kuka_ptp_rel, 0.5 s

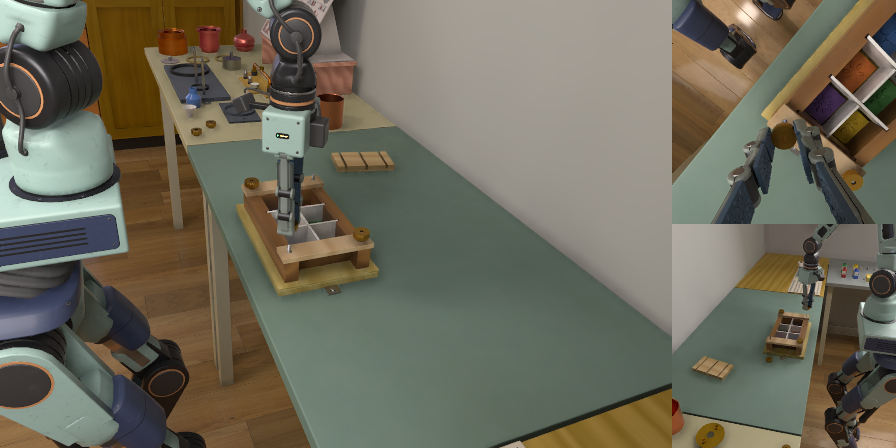R joints 36 11 17 134 -5 36 -161, 337 -116 130, -1 0 -100, 56 83 0, 25. Torso joints 372. Base. Camera 98 -815 564, 36 78 -51, 92 -38 6

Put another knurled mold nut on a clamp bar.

PTP_REL {A1 4.39, A2 3.99, A3 4.76, A4 1.16, A5 -5.03, A6 -4.69, A7 -9.73}
GRIP(0.0)
